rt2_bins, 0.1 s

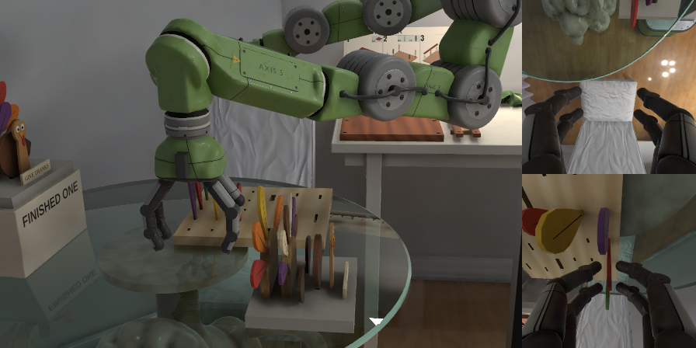R 679 -188 146, -7 -34 -94, 100 -1 -7, 19, tips 18 -18 147, 18 18 147, -18 18 147, -18 -18 147. L 503 502 259, 0 0 -100, -100 0 0, 79, tips 18 48 147, 18 -47 147, -18 -47 147, -18 47 147. Base. Camera 267 1365 651, 15 -93 -32, -99 -15 -3

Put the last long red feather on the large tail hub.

0 127 128 127 128 128 128 215 128 128 128 128 128 128 128 128 128 128 128 128 128 128 128 128 128 128 94 128 128 128 128 128 128 128 128 128 128 128 128 128 128 128
